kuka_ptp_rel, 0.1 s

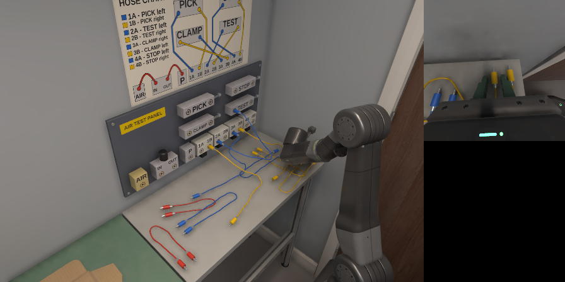R joints 24 29 101 -52 45 100, 452 -353 16, 2 -61 -79, -100 -3 0, 28. Torso joints 219. Base. Camera 33 640 804, 58 -58 -57, -70 -71 0

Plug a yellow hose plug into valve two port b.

PTP_REL {A1 -0.09, A2 -0.04, A3 0.02, A4 -0.07, A5 0.11, A6 0.07}
GRIP(0.3)
